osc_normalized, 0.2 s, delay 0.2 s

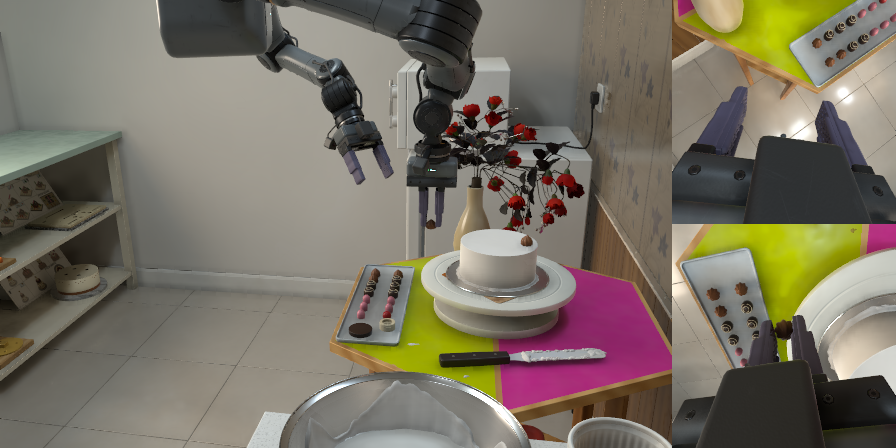R 391 -95 142, 0 1 -100, 97 -25 0, 18. L 299 110 183, 32 -53 -78, -85 -52 0, 70. Base. Camera 150 -1261 553, 4 94 -33, 100 -5 -3

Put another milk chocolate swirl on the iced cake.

[0.220, -0.161, 0.117, 0.000, 0.000, 0.000, 0.67, 0.000, 0.000, 0.000, 0.000, 0.000, 0.000, -0.50, 0.000, 0.000, 0.000]
